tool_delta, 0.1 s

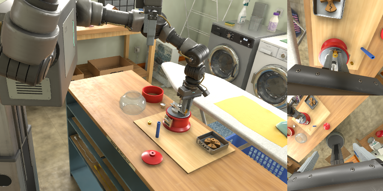R 35 248 824, 0 100 0, 7 0 -100, 110. L 263 695 1148, -3 100 5, -88 0 -48, 17. Base. Camera 828, 4 49 87, 100 -8 0

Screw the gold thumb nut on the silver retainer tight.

R500500500 L500500500501500511493 B500500500
